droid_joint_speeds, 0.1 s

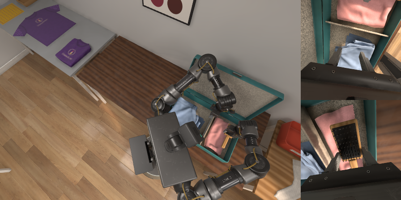R joints 102 -6 -116 69 -69 21 123, 576 -8 130, 0 0 -100, 67 -74 0, 63. L joints 121 24 -109 118 -71 22 135, 455 159 252, 0 0 -100, -75 -66 0, 54. Torso joints 729. Base. Camera -48 -41 1261, 7 39 -92, 97 -24 -3

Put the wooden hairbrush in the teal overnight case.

[-0.18, -0.14, 0.00, -0.07, 0.04, -0.15, 0.13, 0.52, 0.00, -0.01, 0.00, 0.00, 0.00, 0.00, 0.00, 0.51, 0.000, 0.000, 0.000, 0.00]
